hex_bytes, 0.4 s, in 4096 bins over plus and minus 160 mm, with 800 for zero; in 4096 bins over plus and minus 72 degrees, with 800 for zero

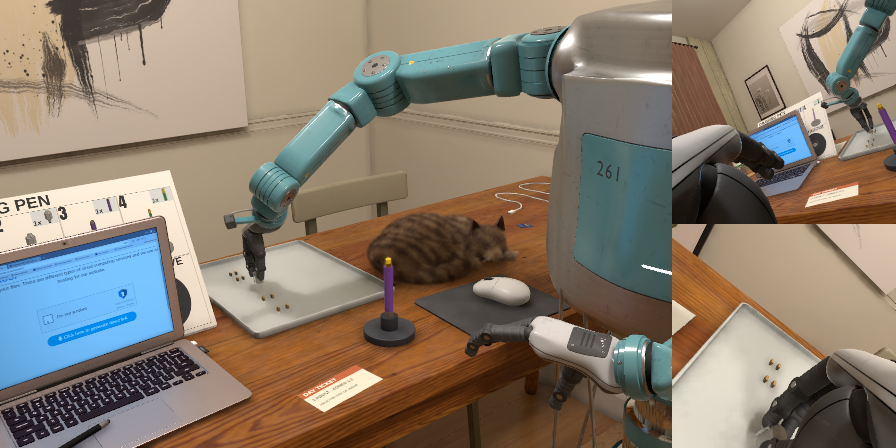R -174 484 1203, 0 100 0, -37 0 93, 8, tips 15 34 124, 24 56 126, 7 58 125. L 202 422 693, -39 74 54, 78 58 -23, 96, tips 15 12 123, 21 -106 124, 4 -106 125. Base. Camera 535, -1 31 95, 100 4 0

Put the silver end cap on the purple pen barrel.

803800792800800800FFF800800800800800800800800800800800800800800800000800800800800800800800800800800800800
